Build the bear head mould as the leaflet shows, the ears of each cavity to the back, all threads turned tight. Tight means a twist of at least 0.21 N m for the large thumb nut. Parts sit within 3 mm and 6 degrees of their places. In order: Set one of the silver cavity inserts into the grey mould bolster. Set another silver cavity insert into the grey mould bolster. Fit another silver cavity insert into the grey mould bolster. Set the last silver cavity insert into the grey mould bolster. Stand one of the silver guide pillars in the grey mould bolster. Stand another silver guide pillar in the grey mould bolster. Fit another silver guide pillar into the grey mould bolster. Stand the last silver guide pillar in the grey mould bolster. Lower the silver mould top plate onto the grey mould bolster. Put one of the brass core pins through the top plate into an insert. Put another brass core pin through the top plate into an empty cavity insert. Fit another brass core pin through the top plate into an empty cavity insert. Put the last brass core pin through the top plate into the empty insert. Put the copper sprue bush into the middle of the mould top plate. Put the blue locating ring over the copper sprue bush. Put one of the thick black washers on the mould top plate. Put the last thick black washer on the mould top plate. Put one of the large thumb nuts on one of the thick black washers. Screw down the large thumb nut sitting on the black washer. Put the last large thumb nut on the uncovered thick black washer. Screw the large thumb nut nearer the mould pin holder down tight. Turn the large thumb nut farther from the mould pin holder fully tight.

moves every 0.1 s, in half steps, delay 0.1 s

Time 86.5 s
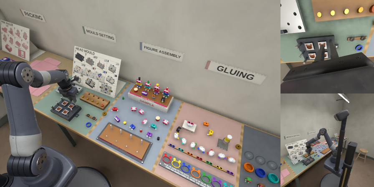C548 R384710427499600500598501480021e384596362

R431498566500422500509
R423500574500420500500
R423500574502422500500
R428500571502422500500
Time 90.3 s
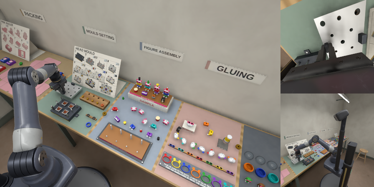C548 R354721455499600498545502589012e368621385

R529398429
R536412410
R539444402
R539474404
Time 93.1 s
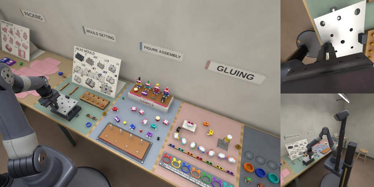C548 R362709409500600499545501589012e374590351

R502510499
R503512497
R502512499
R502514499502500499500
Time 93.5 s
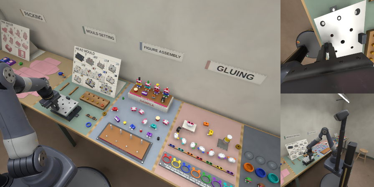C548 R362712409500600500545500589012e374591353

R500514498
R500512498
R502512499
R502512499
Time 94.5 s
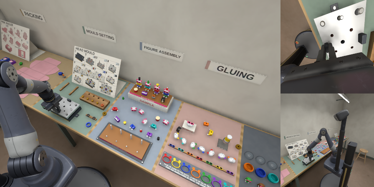C548 R362718409501600500545500589012e372594358

hold
hold
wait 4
R500498498500500500510
R500498498500500500508
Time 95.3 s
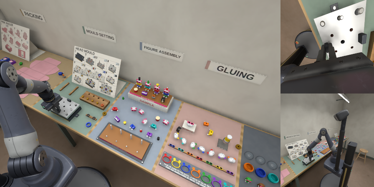C548 R362718409501600500545500589012e372594358

hold
hold
R502498499
R502490499
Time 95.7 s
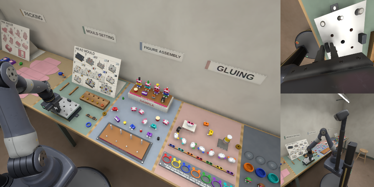C548 R362718409501600500545500589020e372594358

R504478499501500502500
R507462504501504502500
R512452511500510500500
R522464528500524500500
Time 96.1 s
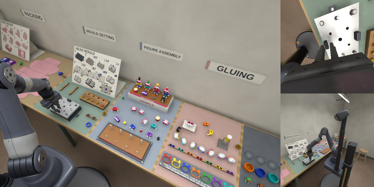C548 R363712410500600500547500588020e374592354

R538482548500538500500
R552494568500550500500
R563498581500562500513
R570500586500568500500
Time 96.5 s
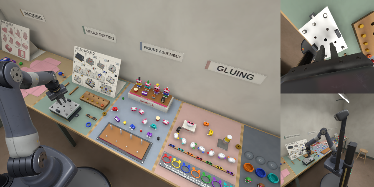C548 R372708422500600500572500569020e377593358

R571502589500570500500
R565510583502566500500
R557522573502556500500
R543540553502542500500
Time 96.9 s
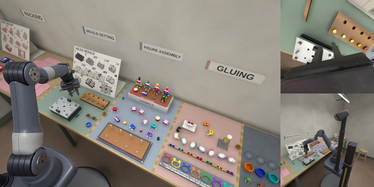C548 R386710441499600499597501525033e384602370

R529552536502530500500
R514542518500516498500
R507524506500506498500
R502508500
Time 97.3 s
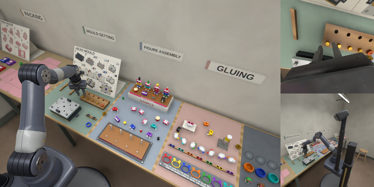C548 R392720448500600499600500505033e387612379

hold
hold
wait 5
R500506498
R500514498
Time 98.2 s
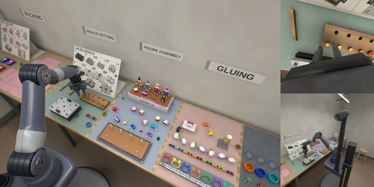C548 R392720448500600500600500505033e387613380

R500516498
R502514499
R503512497
R501508496
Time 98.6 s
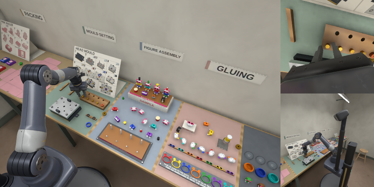C548 R392724449500600500600500505033e387614382

hold
R500500498
R500498498502500500467
R500498498
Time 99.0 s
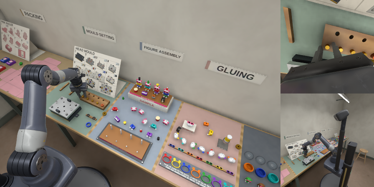C548 R392725448500600500600500505033e387615382

hold
hold
hold
hold
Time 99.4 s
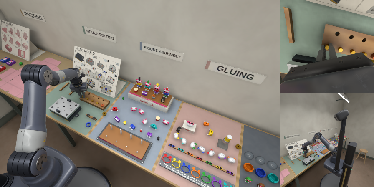C548 R392725448500600500600500505014e387615382

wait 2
R500488498
R500472498
R496442493500502500500
R487418485500506500500
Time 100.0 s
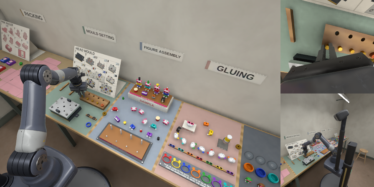C548 R392723449500600500600500505014e387613381

R469420468500514500500
R450442451500524502500
R427468434500532502500
R414486422500538500500
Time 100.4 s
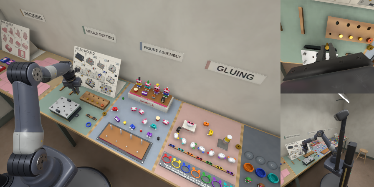C548 R385707442500600500600500494014e384603371

R411496417500540500500
R416500419500538502500
R430508432500532502500
R448518451500524502500
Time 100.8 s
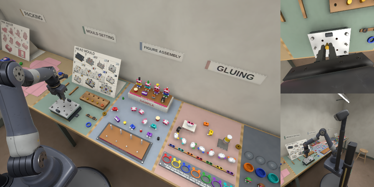C548 R366706425500600501594500466014e375594359

R470524470498514501500
R489524487
R497516495500502500500
hold
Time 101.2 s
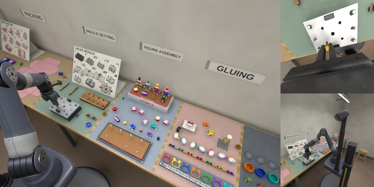C548 R358711418500600499589500455014e372594358

hold
hold
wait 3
R500502498
R500506498
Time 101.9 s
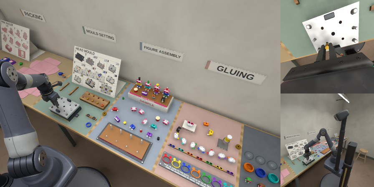C548 R358712418500600500589500455014e372594359

R501508496
R501510496
R500514498
R500518498
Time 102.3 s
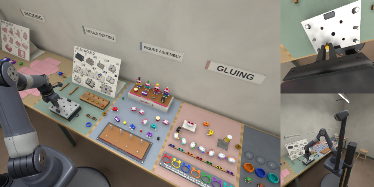C548 R358714418500600500589500455014e371595360

R502518499500500502500
R502516499
R502510499
hold
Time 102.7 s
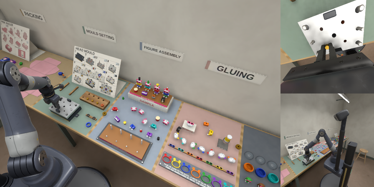C548 R358718418499600500589501455014e371597362

hold
R500498498
hold
hold
hold
R502498499500500500510
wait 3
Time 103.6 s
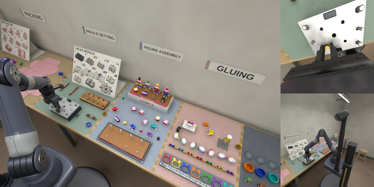C548 R358718418499600499589501455024e371597362

R502494499
R502484499
R508472502
R520464509
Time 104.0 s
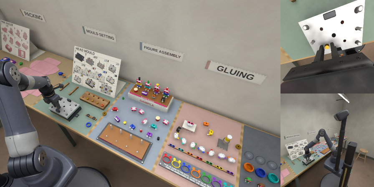C548 R358716418499600499589501455024e371596361

R540466522
R565480538
R589494550500500498510
R606500558
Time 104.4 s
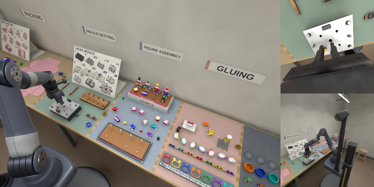C548 R366710423499600500589501455024e376595361

R611500561
R607502560
R594514553
R573536540
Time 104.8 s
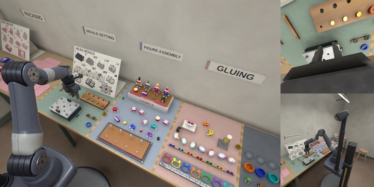C548 R390710436499600500589500455034e386601369

R551548528
R525540514
R510524502
R502508499
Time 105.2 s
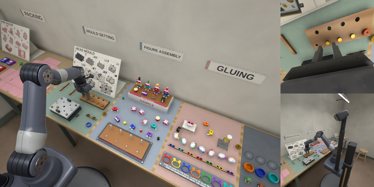C548 R402719443499600499589500455034e392609377

hold
hold
hold
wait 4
R501506496
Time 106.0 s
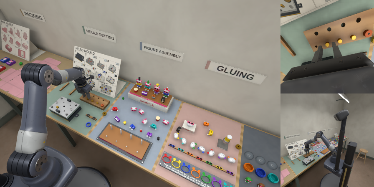C548 R402720443500600500589500455034e392610377

R501514496
R500516498
R500516498
R500512498
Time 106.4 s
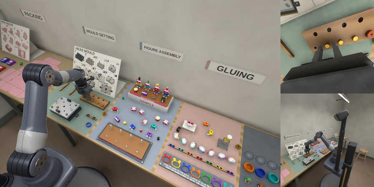C548 R402723443500600500589500455034e393611378

R500508498
hold
hold
R500498498500500500467
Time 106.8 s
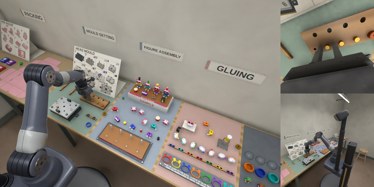C548 R402725443500600500589500455034e393612379

hold
hold
hold
hold
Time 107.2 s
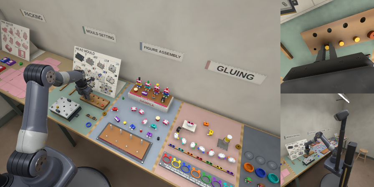C548 R402725443500600500589500455014e393612379

hold
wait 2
R501488496
R501472496
R496444493
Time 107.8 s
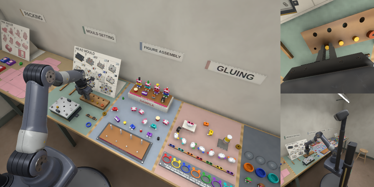C548 R402724443500600500589500455014e393612379

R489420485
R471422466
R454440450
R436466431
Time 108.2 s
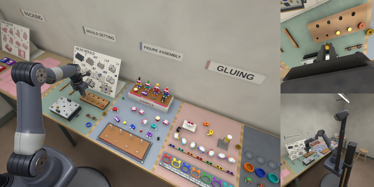C548 R397709438500600500589500455014e390603371

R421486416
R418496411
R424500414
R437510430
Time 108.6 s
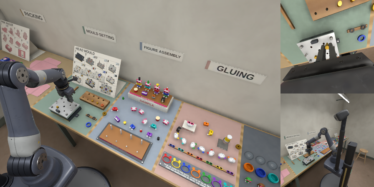C548 R381706421500600500589500455014e383593358

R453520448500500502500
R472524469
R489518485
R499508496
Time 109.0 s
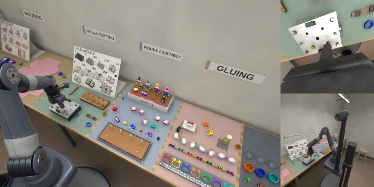C548 R371710411500600500589500455000e378590353

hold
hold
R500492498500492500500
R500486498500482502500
